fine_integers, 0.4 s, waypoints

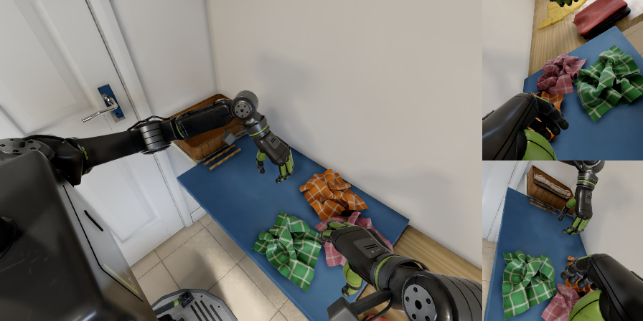R 399 -241 192, 4 8 -100, 50 86 9, 81, tips 16 0 125, 21 95 125, 4 97 125, -13 98 122, -28 98 106. L 518 39 127, -1 5 -100, -27 96 5, 42, tips 15 -18 125, 21 -74 125, 4 -75 125, -12 -75 122, -28 -77 110. Base. Camera 162 -265 669, 44 54 -72, 75 -66 -4
39919,-24142,19196,8063,30120,1323,8074,1606,10,12482,2093,9487,12531,429,9679,12501,-1272,9750,12159,-2844,9765,10587,51773,3901,12654,4276,-31057,-848,4152,1474,-1809,12458,2099,-7450,12526,395,-7472,12533,-1248,-7461,12201,-2767,-7681,10954,0,0,0

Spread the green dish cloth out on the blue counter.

40018,-21996,13519,8581,30074,822,4492,1503,2007,12428,2094,7491,12498,431,7900,12513,-1260,7968,12166,-2752,7847,10939,47668,1866,11830,6113,-30756,-517,2835,1484,-2264,12456,2098,-6968,12523,397,-6992,12531,-1247,-7010,12199,-2768,-7181,10954,0,2,-2
